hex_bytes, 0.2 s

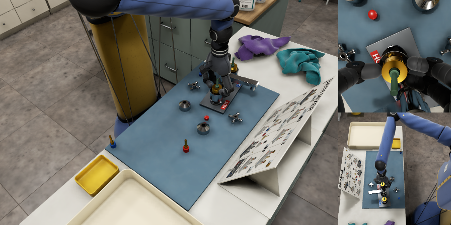R 135 794 828, 0 100 0, -50 0 87, 35, tips 0 -31 159, 15 27 159, -15 27 160. Camera 885, -5 74 67, 100 7 0

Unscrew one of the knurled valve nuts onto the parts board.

7FE8037FC7F67FCB17D258008387FB8007EE8078007E9807
